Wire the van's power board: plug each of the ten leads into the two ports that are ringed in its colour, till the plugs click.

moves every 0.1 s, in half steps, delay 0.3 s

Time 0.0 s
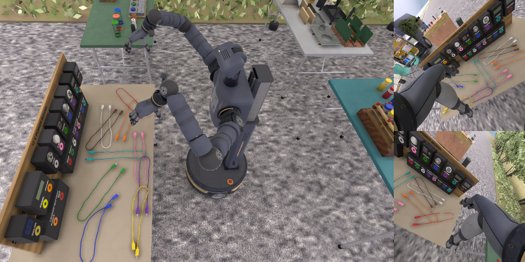C555 R430707524500600500401500490096t515488623i521606624m504606625r487607622l472604602e490700586 L455707410500600500599500510096t515512623i521394624m504394625r487393622l472396602e523700358

hold
Lm500502500
Li498500500m500519499r500511501l500502501
Li496500500m500544485r500542494l502524507
Li495500500m501556462r502564467l506554496
Lm502542456r503552448l507562468
Li498500500m502519468r502523454l504539454
Lr501503475l502512462
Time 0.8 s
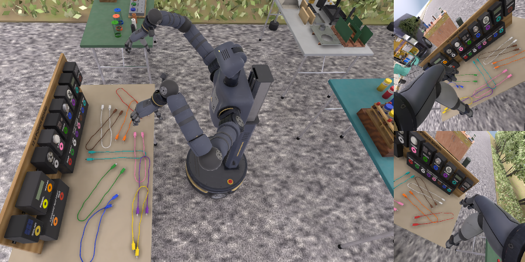C555 R430707524500600500401500490096t515488623i521606624m504606625r487607622l472604602e490700586 L455707410500600500599500510086t515512623i518395624m504427618r487421620l473410608e523700358

Lm501501494
Lm500500495
Rm500498500 Lr500500498l500500498
Ri498500500m500481499r500489501l500498501 Lr500500499
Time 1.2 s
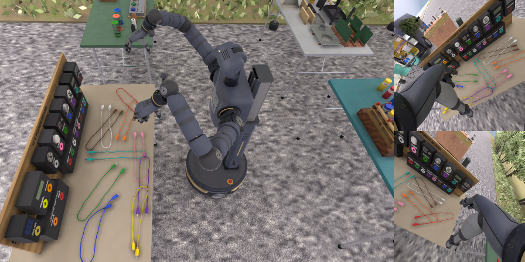C555 R430707524500600500401500490096t515488623i521606624m504606625r487607622l472604602e490700586 L455707410500600500599500510072t515512623i516395624m506457579r490459568l478461563e523700358

Ri496500500m500456485r500458494l502476507
Ri495500500m502444462r502436467l506446496
Rm502458456r503448447l507438468
Ri498500500m502481468r502475456l504461454
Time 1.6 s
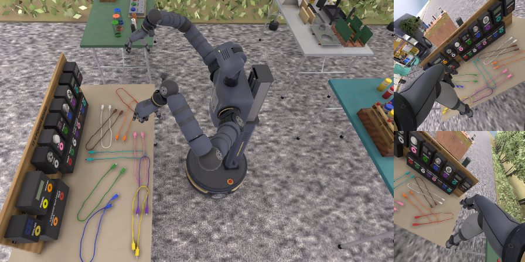C555 R430707524500600500401500490096t515488623i521606624m504601625r487605622l472604603e490700586 L455707410500600500599500510072t515512623i516395624m506457574r490460566l478461560e523700358

Rl502488462
Rm500499494l500500484
Rm500500495r500501495l501500495
R500496500 L500496500
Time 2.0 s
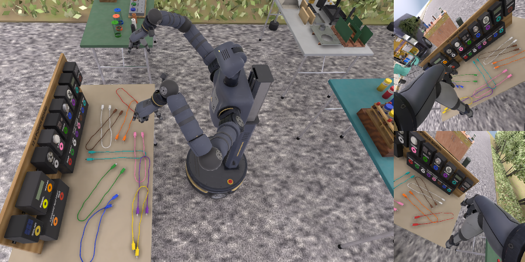C555 R430707524500600500401500490071t515488623i516604624m506544580r490539572l478538570e490700586 L455707410500600500599500510072t515512623i516395624m506457574r490460566l478461560e523700358

R500488500e500488500 L500488500e500488500
R500476500l500501499e500476500 L500476500e500474500
R502464500e500464500 L502464500e500464500
R502454500e500458498 L502454500e500458502
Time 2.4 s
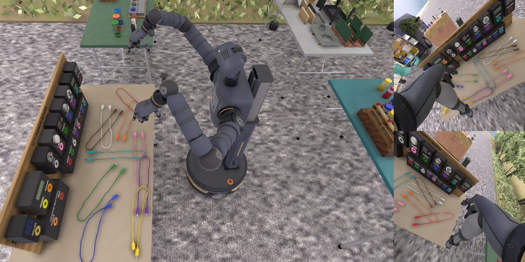C555 R429707524500600500401500490072t515488623i516605624m506544574r490540567l479538560e489700586 L455707410500600500599500510072t515512623i516395624m506457574r490460566l478461560e523700359

R500448500e499454496 L500448500e497454503
R500450500e499454498 L500450500e498454501
R500456500e500456500 L500456500e500456500
R500460500e502458500 L500458500e500458500
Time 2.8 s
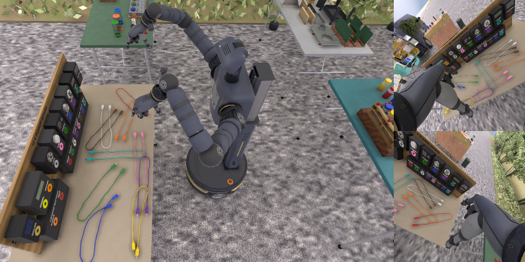C555 R430698524500600500401500490072t515488623i516605624m506543574r490540566l479539560e490693586 L455698410500600500599500510072t515512623i516395624m506457574r490460566l478461560e523693359

R500462500e500460500 L500462500e500460500
R500460500e500460500 L502460500e500460500
R500460500e500460502 L500462500e500460500
R500460500e500458502 L500458500e500458500
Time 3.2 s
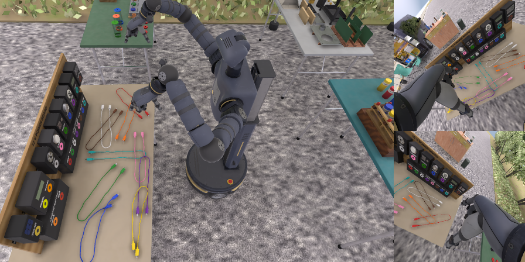C555 R429689524500600500401500490072t515488623i516605624m506543574r490540566l479539560e490683586 L455688410500600500599500510072t515512623i516395624m506457574r490460566l478461560e523684359

R500456500e500456500 L500456500e500456500
R502456500e500456500 L500456500e500456500
R502454500e500456500 L500456500e500456500
R500456500e500456500 L500456500e500456500
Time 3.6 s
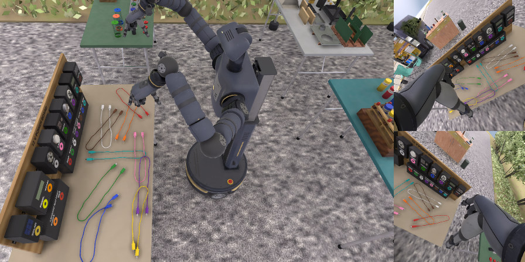C555 R429680524500600500401500490072t515488623i516605624m506543574r490540566l479539560e489675586 L455680410500600500599500510072t515512623i516395624m506457574r490460566l478461560e523675359

R500456500e500458500 L502456500e500456500
R500458500e500458500 L502458500e500458500
R500460500e500460502 L500460500e500460500
R500468500e501462504 L500468500e501462496
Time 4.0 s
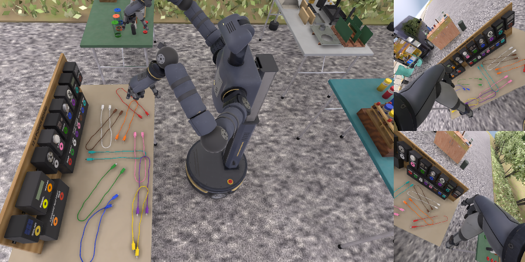C555 R430671524500600500401500490072t515488623i516605624m506543574r490540566l479539560e489665586 L455671410500600500599500510072t515512623i516395624m506457574r490460566l478461560e523666359

R500480500e501472506 L500478500e503472497
R500492500
hold
R500498500
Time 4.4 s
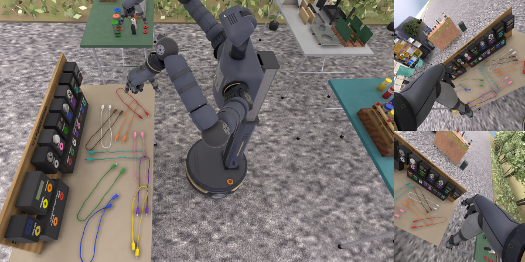C555 R429663524500600500401500490072t515488623i516605624m506543574r490540566l479539560e489656586 L455663410500600500599500510072t515512623i516395624m506457574r490460566l478461560e523657359

hold
hold
hold
B506500505
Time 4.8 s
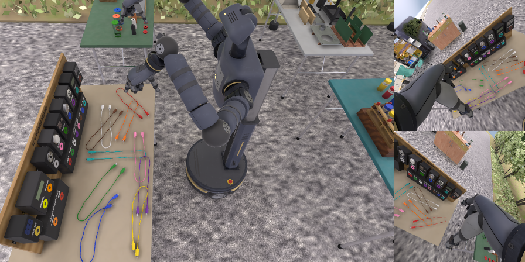C555 R429662524500600500401500490072t515488623i516605624m506543574r490540566l479539560e490655586 L455662410500600500599500510072t515512623i516395624m506457574r490460566l478461560e523655358

B516500513
B528501523
B539501531
R485506492 L487506493 B549502538
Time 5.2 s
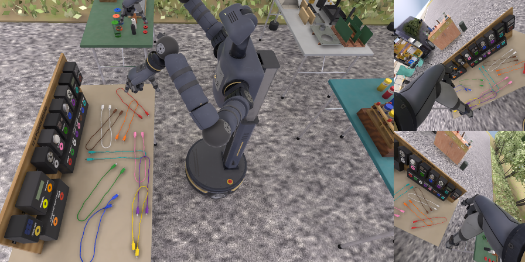C555 R429662523500600500401500489072t515488623i516605624m506543574r490540566l479539560e488655586 L455662409499600500599501511072t515512623i516395624m506457574r490460566l478461560e523655358

B556502544
B561503549
B565503551
B566503552
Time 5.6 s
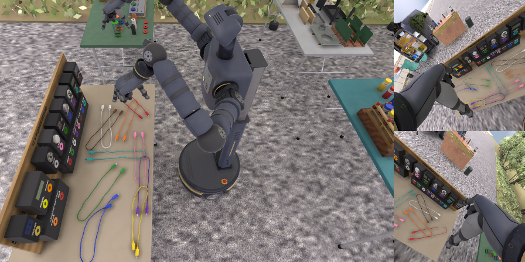C555 R407662506500600500402500479072t515488623i516605624m506543574r490540566l479539560e465655576 L445662396500600500598500521072t515512623i516395624m506457574r490460566l478461560e519655353

B565503550
B561503549
R502498499 B556503544
B548502538
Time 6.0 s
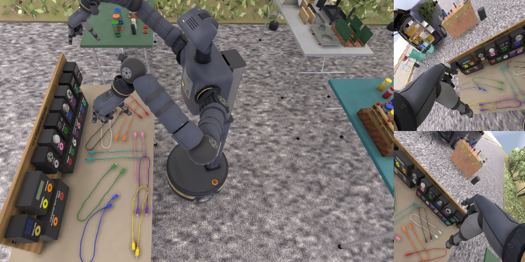C555 R378662476500600500407500464072t515488623i516605624m506543574r490540566l479539560e425655555 L432662373500600500594500535072t515512623i516395624m506457574r490460566l478461560e512655342

B539501529
B529501522
R506496510 B517501514
R506496510 L504496507 B506501504
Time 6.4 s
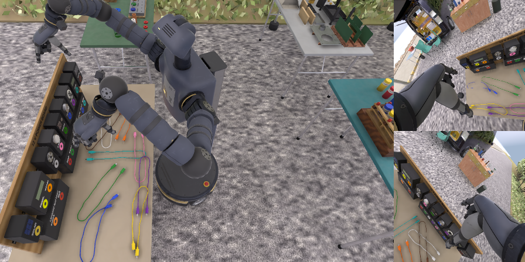C555 R357663448500600501412501453072t515488623i516605624m506543574r490540566l479539560e393655531 L424663352500600501588500547072t515512623i516395624m506457574r490460566l478461560e508655332

B500501493
B499501482
B500501470
R496502501 L494500501 B500501458
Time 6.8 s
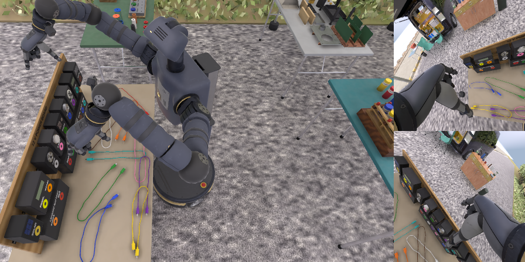C555 R352663440500600501413501450072t515488623i516605624m506543574r490540566l479539560e383655522 L422663346500600501587500550072t515512623i516395624m506457574r490460566l478461560e506655328

R491504502 B500501448
L495500503 B500501440
B501501433
L503498505 B500501427
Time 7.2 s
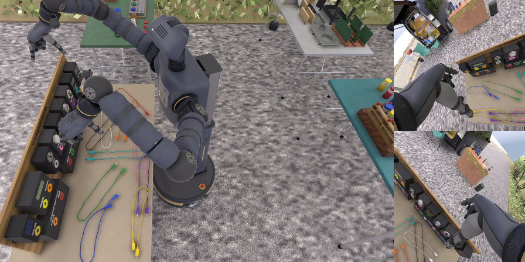C555 R352662456500600500409500459072t515488623i516605624m506543574r490540566l479539560e388655532 L412662355500600501591500541072t515512623i516395624m506457574r490460566l478461560e495655328

R503498503 B500501422
B500501420
B501501421
B501501422
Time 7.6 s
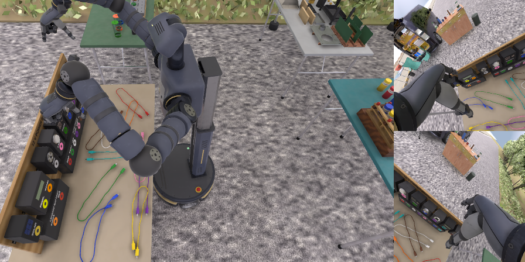C555 R354662482500600500403500476072t515488623i516605624m506543574r490540566l479539560e404655552 L395662372500600500597500524072t515512623i516395624m506457574r490460566l478461560e470655331

B501501425
B500501430
B500501437
B501501446
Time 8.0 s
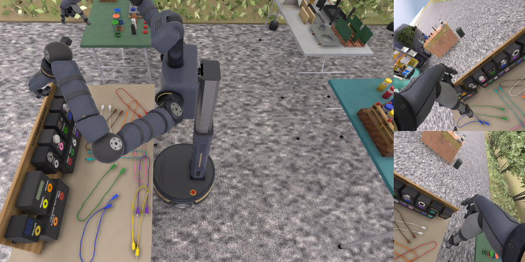C555 R364662518500600500400500502072t515488623i516605624m506543574r490540566l479539560e428655571 L375662402500600500600500498072t515512623i516395624m506457574r490460566l478461560e440655341

R499500496 B501501455
R497500495 L499500496 B501501465
B501501477
L501500496 B501501489
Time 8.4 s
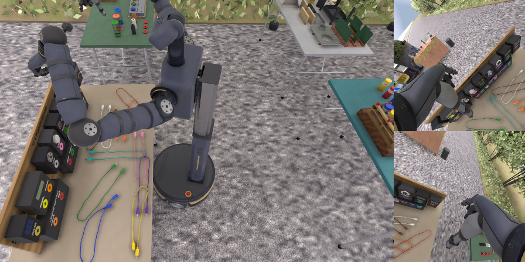C555 R376662539500600500402500518072t515488623i516605624m506543574r490540566l479539560e451655582 L368662423500600500598500482072t515512623i516395624m506457574r490460566l478461560e419655354

R499498496 L501500494
hold
hold
hold
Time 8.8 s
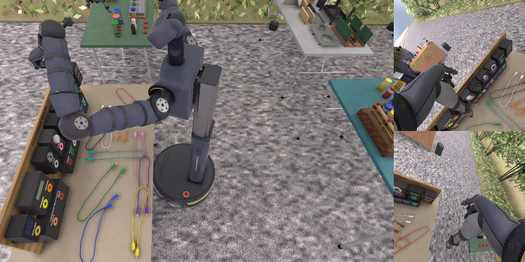C555 R382662548500600500403500525072t515488623i516605624m506543574r490540566l479539560e460655585 L365662432500600500597500474072t515512623i516395624m506457574r490460566l478461560e411655360

hold
L501500502
hold
R500500498
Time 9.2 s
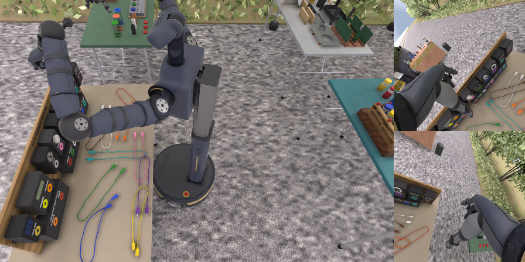C555 R381662547500600500403500525072t515488623i516605624m506543574r490540566l479539560e459655584 L365662431500600501597500474072t515512623i516395624m506457574r490460566l478461560e411655359

hold
hold
R497504493496500499500t500505501i500495501 B500500500
R494510484492502500500t500512501i500489501
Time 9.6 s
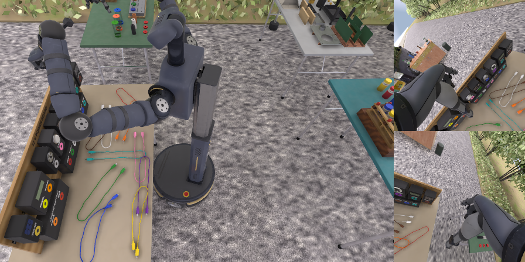C555 R381662547500600500403500525072t515488623i516605624m506543574r490540566l479539560e459655584 L365662432500600501597500475072t515512623i516395624m506457574r490460566l478461560e411655359

R483522461480506497500i500488501
R474536436466508496500t500513500i500487500
R471548413457510492500t500513500i500487500
R475552399451510488500t500514500i500487500
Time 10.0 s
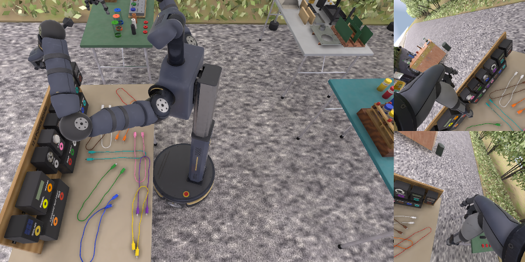C555 R380663545500600496404501526059t515496624i516597625m506543574r490540566l479539560e459655584 L365662432500600500597500475072t515512623i516395624m506457574r490460566l478461560e411655359

R483548391446510485500t500514500i500487500
R491542389445508481500t500512500i500488500e465530490
R499534391446508477500t500510500i500488500
R507528395448506475500t500508500i499496500
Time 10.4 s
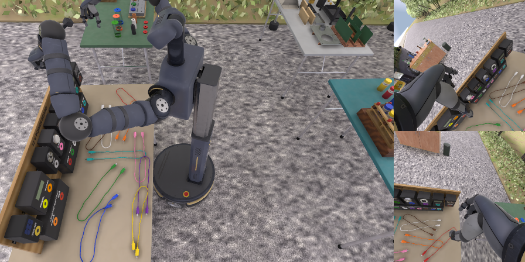C555 R375673524506593464406518530036t515511624i516581625m506543574r490540566l479539560e451660582 L365662432500600500597500475072t515512623i516395624m506457574r490460566l478461560e411655359

R514520398449504473500t500507500i499496500
R519512402449502471500t500502500i499497500
R524506409450502468500t500499500i500499500
R527498414453502466500t500506499i501493499m500500499r500500499l500500499
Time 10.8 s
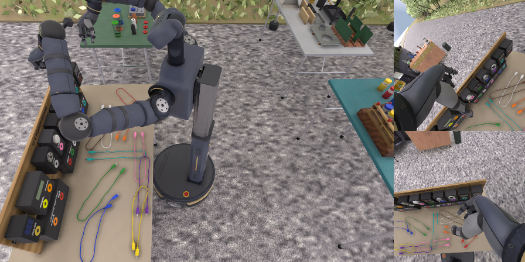C555 R376679500518570431413544523018t515523624i515570625m506543574r490540566l479539560e443667580 L365662432500600500597500475072t515512623i516395624m506457574r490460566l478461560e411655359

R529490423453500466500t500502500i500498500m500500501l501500500e481534491
R531484429453498464500t500505499i500494499m500500499l500500499e483534492
R531478438455498463500t500499500i500502500m500500501l500500501e482538490
R532472444456498461500e480542487 Lt500496501i500504501
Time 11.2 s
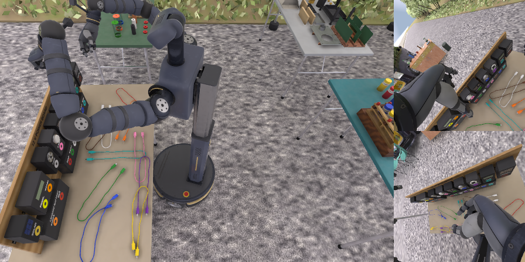C555 R382679480530536412428569504012t515527624i516566625m506543573r490540566l478539559e437675577 L365662432500600500597500475072t515512623i516395624m506457574r490460566l478461560e411655359

R530466452458498461500i500503501r500500501e482546488 L497496503502498500500t500488501i500511501
R528462459458496461500e484548488 L493490511507494504500t500489501i500512501
R526460467458496459500e490544491 L482480524517484508500t500487500i500514500
R524456475458494459500 L472470539526476512500t500488500i500513500
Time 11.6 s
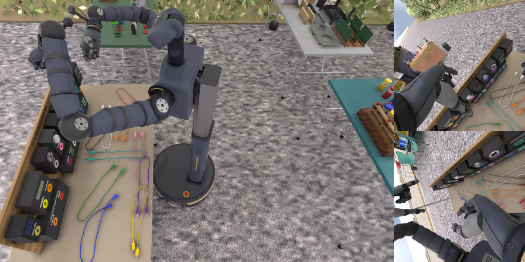C555 R389672466535496406450584478012t515528624i516566625m506543574r490540566l478539560e433683575 L365662432500600501597500475068t515510624i516397625m506457574r490460566l478461560e411655359

R520454484460494460500 L461466550536470515500t500487500i500513500
R514454493461494458500 L454466557541466516500t500486500i500513500
R511454498461494456500 L450472556545466517500t500488500i500512500
R507454504461492456500 L448478553545466517500t500490500i500512500
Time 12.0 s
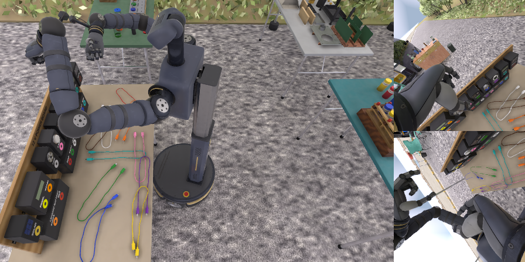C555 R394661460531459414477584451013t515527624i516567626m506543574r490540566l478539560e431692572 L360657438492599514599509488043t515494624i516415625m506457574r490460566l478461560e410654362

R504454511463492456500 L447486549548468515500t500491500i500504500
R500456518463492456500 L448494545550470516500t500492500i500504500e484508515
R492460525463492456500 L448502539550470516500t500499499i500504499
R489464530463490456500 L449508533550470516500t501490498i501515497m500500498r500500498l501499498
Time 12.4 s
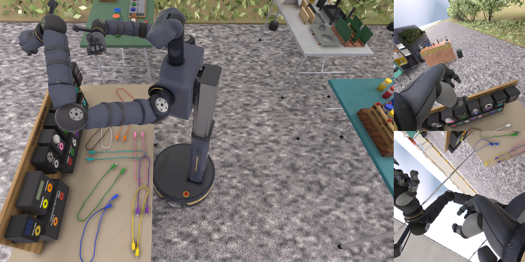C555 R395650461516429431505570429013t515527624i516567626m506543574r490540566l478539560e429702569 L348651451474588541596520518022t515480624i516430625m506457574r490460566l478461560e406653367

R483468535464490454500 L451516523550472514500t500498500i500502500m500499500r500501500l501500500
R478472540466490455500 L454522514550472516500t501488498i501508498m500500499r500500498l500500498
R475478543466490455500 L457528498550470516500t499503501i499494502m500500501r500500501l500500501
R474482547466490455500 L462534485550470516500m500500501
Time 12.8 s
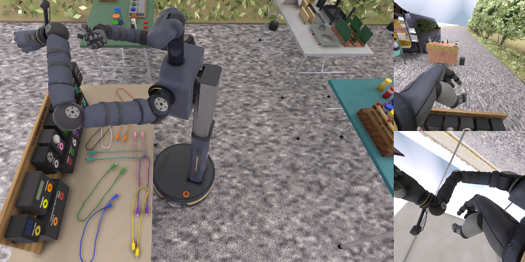C555 R393641467493412453530543415013t515527624i516567626m506543574r490540566l478539560e430713566 L336651459454565561587519545009t516472623i516439624m506457573r490460565l479461559e402656370

R471490551466490455500 L469538468548468515500e490540489
R469496554467490455500 L472542452548466515500e493544486
R464504555468488453500 L476548435546464515500e489568485
R464510557468488453500 L480554419542462512500e490588483
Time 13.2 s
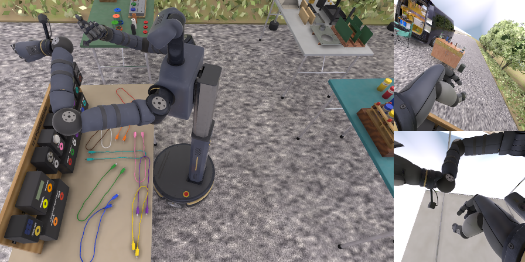C555 R386636478465410474545508411013t515527624i516567626m506543574r490540566l478539560e432723563 L327656458435535567573508568011t515472624i516435625m506456574r490460566l479461559e398664370

R464518555467488455500 L485558408537460511500e494596484
R467524554469488458500 L490558403531460507500e497606485
R466532556469488456500 L497558399525460506500e504618493
R467538560470488454500 L503560394522458503500e514620491
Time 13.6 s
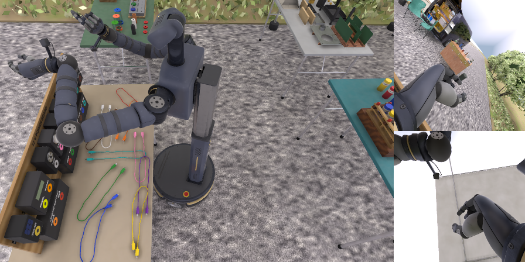C555 R377638491437423489549472418013t515527624i516567626m506543574r490540566l478539560e436733560 L321666443416508553553490584013t515473624i515434626m506456574r490460566l479461560e396678367

R469546561470486454500 L507562393520458503500e522608493
R472552559469486456500 L511564394516460502500e528592494
R476562558468486453500 L515566395515460499500e533586491
R478564558468486453500 L519564395513462497500e537576492
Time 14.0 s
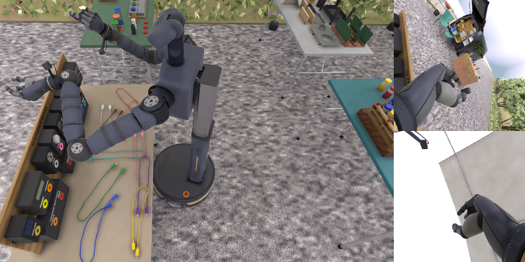C555 R370645501418443496543443430013t515527624i516567626m506543574r490540566l478539560e441742557 L321677423405498531530477592013t515473624i515434626m506456574r490460566l479461560e398702364

R484572558470486454500 L522566398510462494500e539568493
R490578557470486454500 L526566399508462494500e541562493
R499582555468486451500 L529566402508462494500e542562498
R504584554470486452500e552528504 L533566405508464492500e544570506
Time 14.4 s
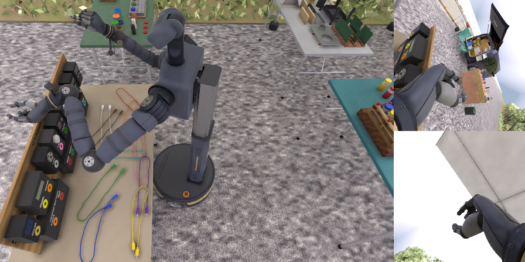C555 R363661515403477494522415453013t515527624i516567626m506543574r490540566l478539560e449750557 L324692396400496499500465594013t515473624i515434626m506456574r490460566l479461560e405720361

R512588554470488454500e559524510 L537566406507464489500e547578519
R518590556470488454500e567518520 L541568405505464489500e548580530
R528592556468490451500e572510527 L545570408505464487500e550580539
R538592556469492449500e577504531 L547570413505466487500e550576551
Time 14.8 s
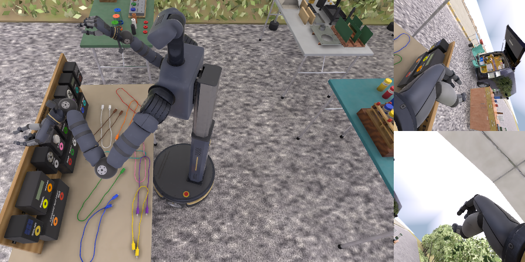C555 R363680527402510485494404474013t515527624i516567626m506543574r490540566l478539560e460756558 L331706374404502473474461588013t515473624i515434626m506456574r490460566l479461560e414734360

R546590558471494450500e583500532 L551570415506466485500e547572561
R554588558470494452500e587494533 L555572416506468485500e543568568
R562586560471498450500e591488532 L558572419506468485500e537560577
R570580562473500450500e592480530 L562572422506468483500e530552583
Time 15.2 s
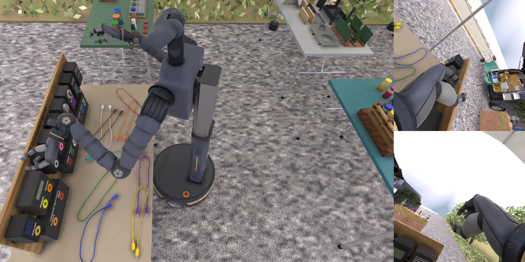C555 R368698537410536474465407492013t515527624i516567626m506543574r490540566l478539560e476758564 L341719356413510452452461579013t515473624i515434626m506456574r490460566l479461560e425750367

R576572561473504450500 L565574425508468483500e522542589
R578566562475508451500 L566574431508470483500e516532580
R556542542484506465500 L545552457507480487500e509516547
R523516518494502484500 L516522483e500504516
